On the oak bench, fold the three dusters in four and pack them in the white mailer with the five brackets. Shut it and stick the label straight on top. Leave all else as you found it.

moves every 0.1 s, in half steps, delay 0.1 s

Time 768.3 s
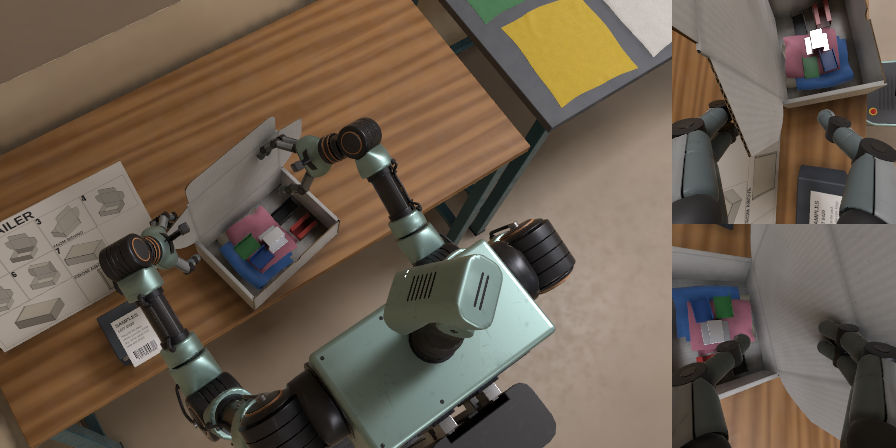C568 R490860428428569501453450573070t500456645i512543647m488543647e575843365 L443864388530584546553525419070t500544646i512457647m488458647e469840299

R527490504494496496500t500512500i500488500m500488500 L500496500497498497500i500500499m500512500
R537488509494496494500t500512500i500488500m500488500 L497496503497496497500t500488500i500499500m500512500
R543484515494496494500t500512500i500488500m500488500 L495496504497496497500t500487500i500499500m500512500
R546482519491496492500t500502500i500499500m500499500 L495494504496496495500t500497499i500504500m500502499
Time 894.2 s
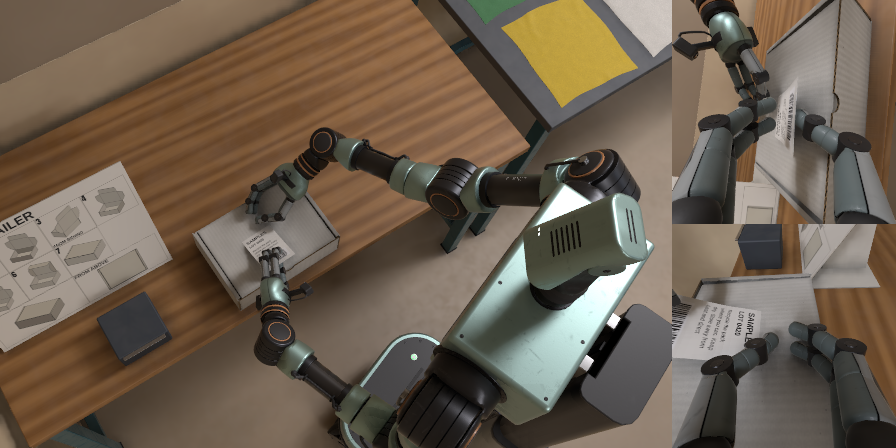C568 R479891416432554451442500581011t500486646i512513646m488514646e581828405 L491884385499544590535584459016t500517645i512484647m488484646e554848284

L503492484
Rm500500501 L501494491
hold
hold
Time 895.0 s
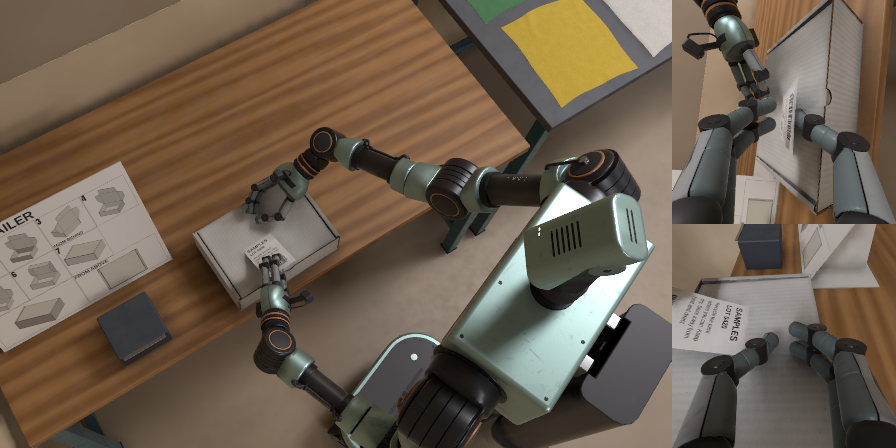C568 R479891416432554451442500581011t500486646i512513646m488513647e581828405 L491883381499544590535584459016t500517646i512484647m488484646e554848280

R507488508t500478500i500522500m500526499 L502494499503502503500i500505500m500504500
R509478516t500481500i500519501m500526499 L502490499504502505500i500505500m500505500
R513472521i500513500m500513500 L500488500506502506500i500505500
R517474526501500502500i500506500m500503500 L501486502509502508500i500505500m500505500
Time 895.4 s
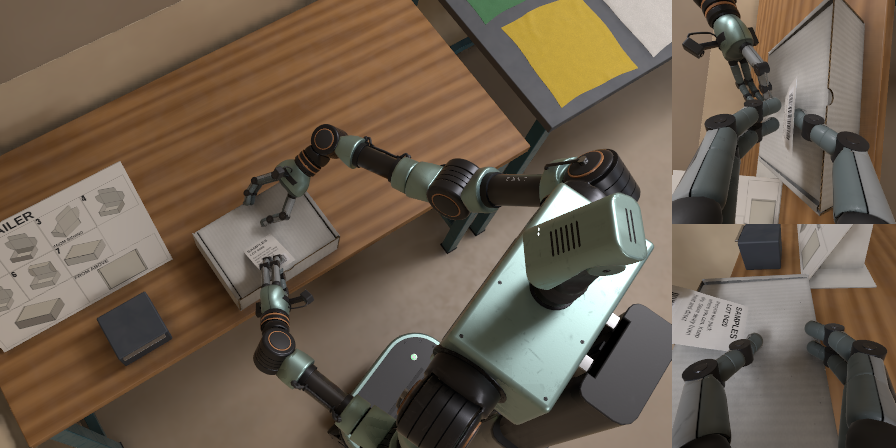C568 R480889418432554451442500581051t500466646i512532647m488536646e583829405 L491882381499543590533585460010t500516646i512490647m488489646e554848280

R518478528504500505500 L501484502511500509500i500505500m500505500
R518482530509500508500m500498500 L501482502511500509500m500505500
R520486529512500511500 L501484502511500509500t500496499i500502499m500501499
R525492530514500510500m500499500 L502490506509500508500t500494498i500502498m500501498
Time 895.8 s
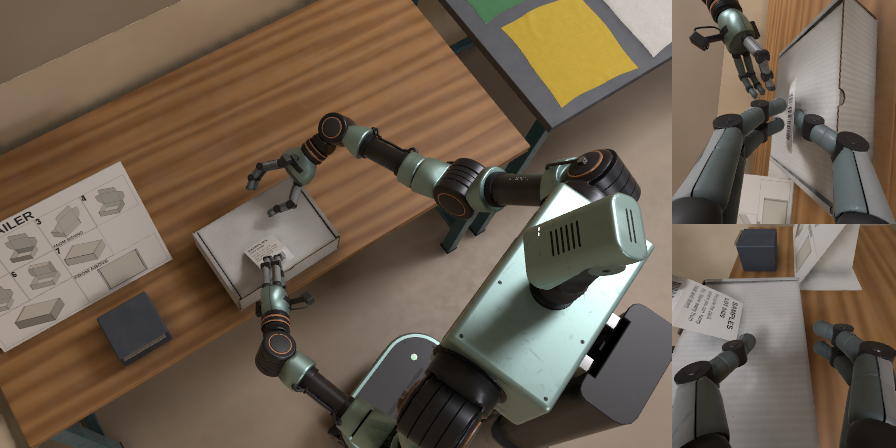C568 R484884424430554454442494581060t500461646i512538647m488539646e588832406 L491878382497535594527590467004t500516646i512496647m488495647e555848278

R523492530514500510500 L501494510506500504500
R521494525512500511500 L499496517t500495499i500503499m500502500
R518494522509500510500 L499496521503500501500t500497499m500502500
R513498515506500506500 L497496524
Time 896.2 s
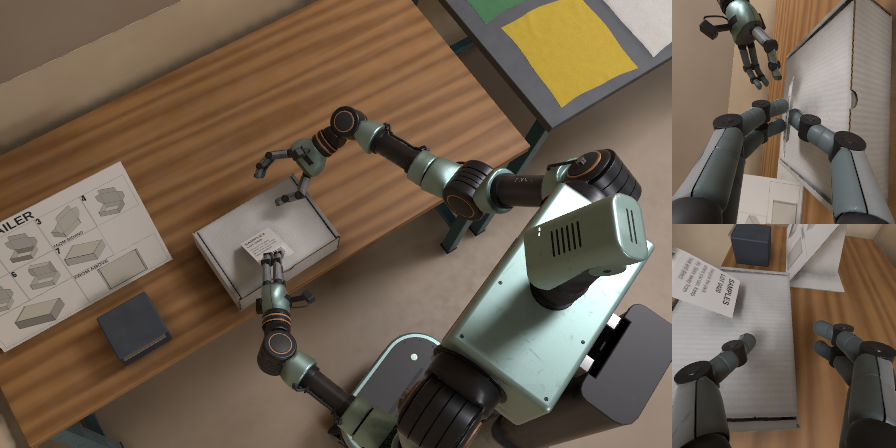C568 R488883430426553458443484580060t500461646i512538647m488539646e592834407 L491877384496532595525592470000t500511644i512497645m488495645e555848280

R507496508 L498496526t500497499i500503499m500503499
L497498524
R502498499 L499498521
L499500521
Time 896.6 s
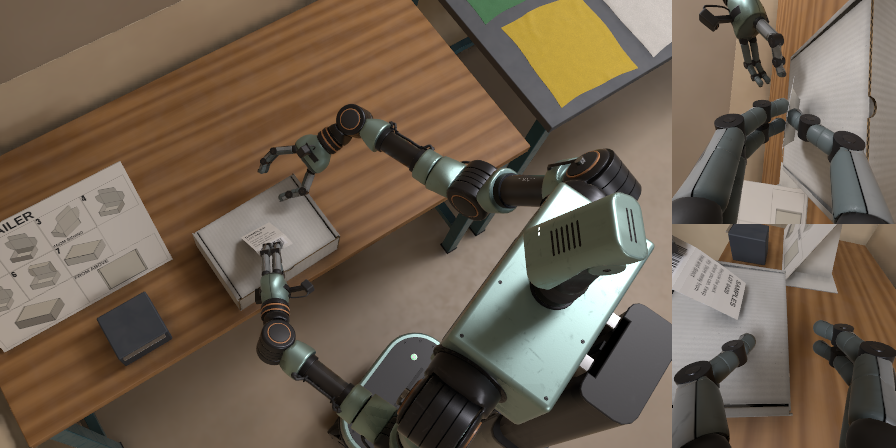C568 R489883432425552460443480580060t500461646i512538647m488539646e594835407 L490877390496531595524593471000t500511645i512497646m488495646e555848285

L499502521
L496502520
L496502520
L497504518
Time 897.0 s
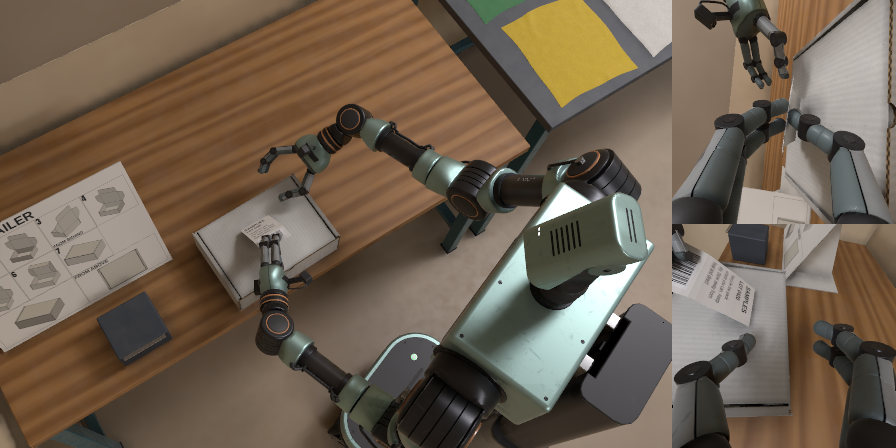C568 R489883432425552460443480580060t500461646i512538647m488539646e594835407 L489878394496531595524593471000t500511645i512497646m488496646e554848290

L498504513
L499502509
hold
hold
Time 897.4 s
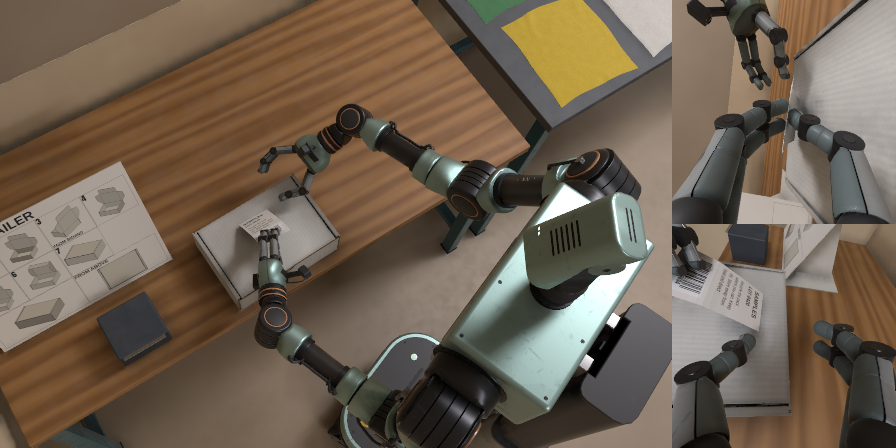C568 R489883432425552460443480580060t500461646i512538647m488539646e594835407 L489879398496531595524592471000t500511645i512497646m488496646e552848293

L502498499
hold
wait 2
L499498498502498499500
L500498500504498499500m500503499
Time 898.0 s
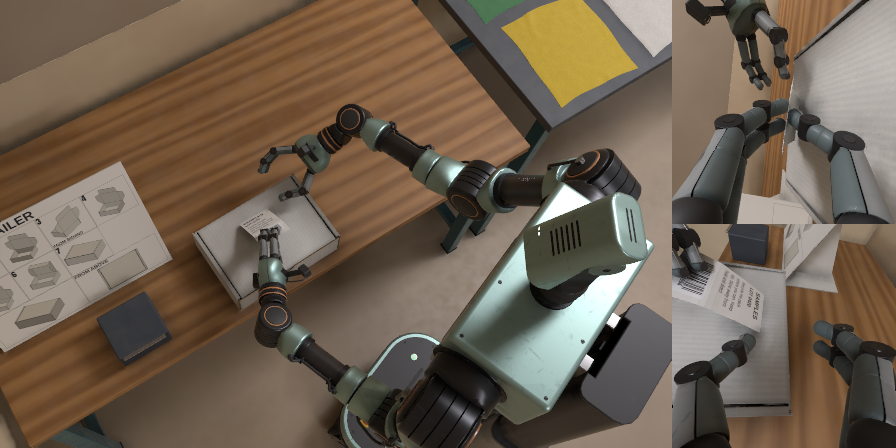C568 R489883432425552459443480580060t500461646i512538647m488539646e594835407 L488879398496531595524592471000t500511645i512497646m488496646e552847293

L500500500505498496500
L500502500504498494500
L499504498504496494500
L499504498504496492500
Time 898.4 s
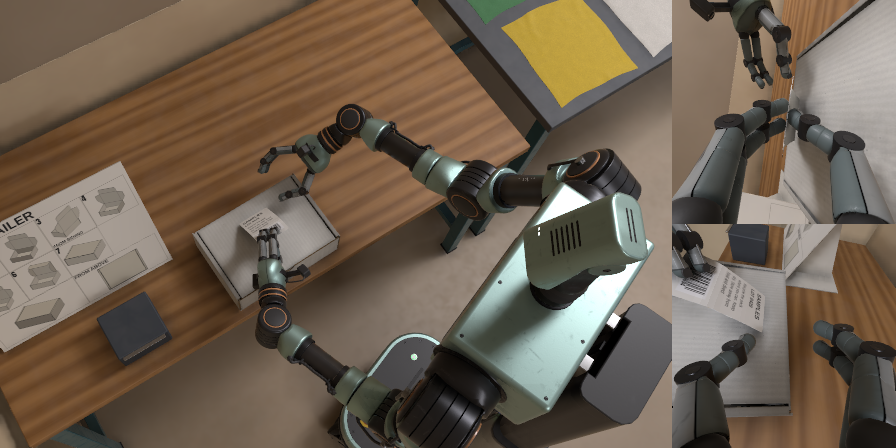C568 R489883432425552460443480580060t500461646i512538647m488539646e594835407 L488879398495528596528593474000t500511645i512497646m488496646e552847293

L501508497500498494500
L503508497496500495500
L505508496494502496500
L503508497492502496500
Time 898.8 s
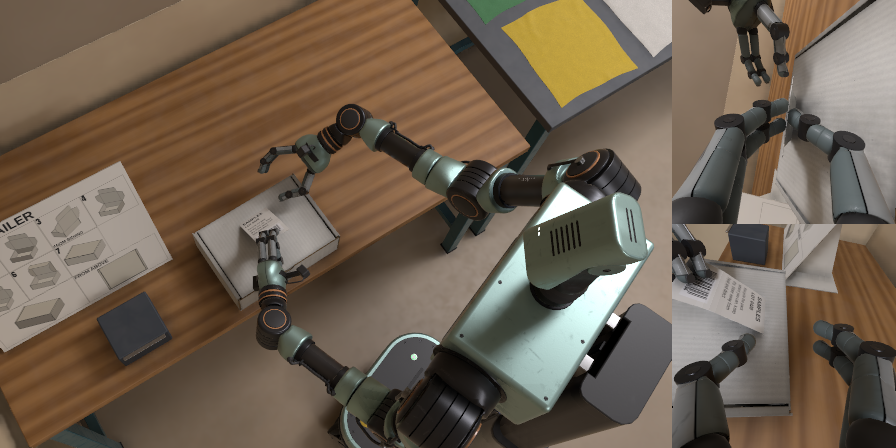C568 R489883432425552460443480580060t500461646i512538647m488539646e594835407 L488881398495529596532591474000t500511645i512497646m488496646e552847293

L503510495492500496500
L503508495492500494500
L505508496491500492500
L503506497491502492500
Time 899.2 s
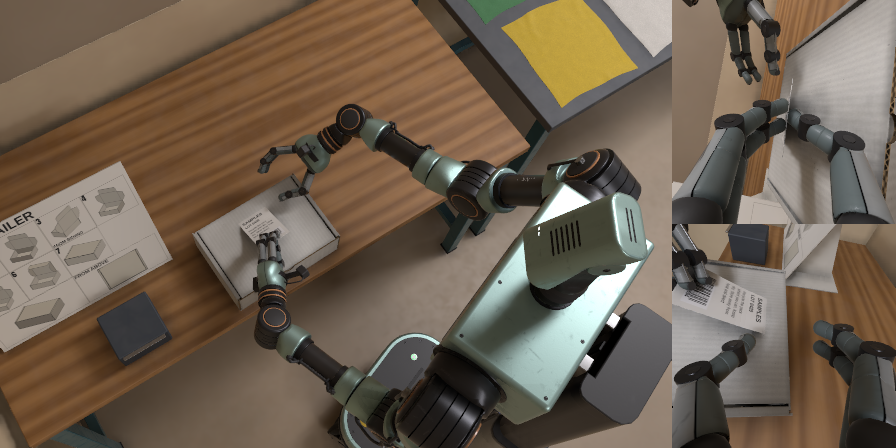C568 R489883432425552460443480580060t500461646i512538647m488539646e594835407 L488883397497535594535588468000t500511645i512497646m488496646e551847293

L503506497491502492500
L503506495492502494500
L503506495492500494500
L503506497491500492500
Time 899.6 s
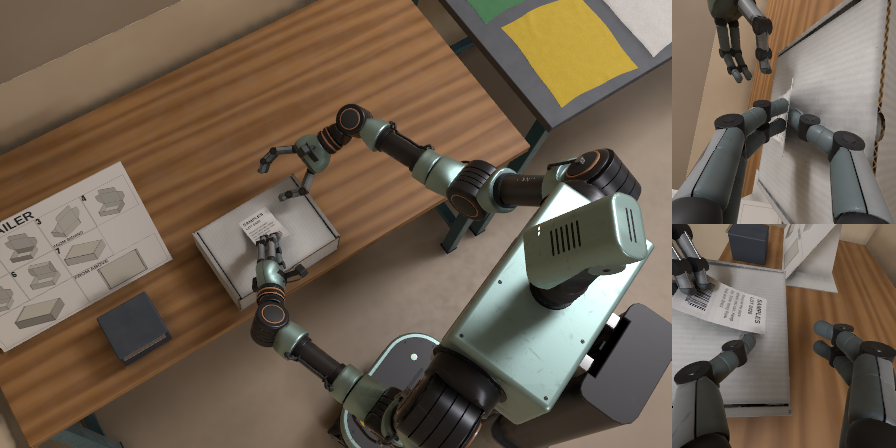C568 R489883432425552460443480580060t500461646i512538647m488539646e594835407 L489885397500540591539584463000t500511645i512497646m488496646e550847294

L503504497491502492500
L501504497492502494500
L501504497494500496500
L502502499495500497500
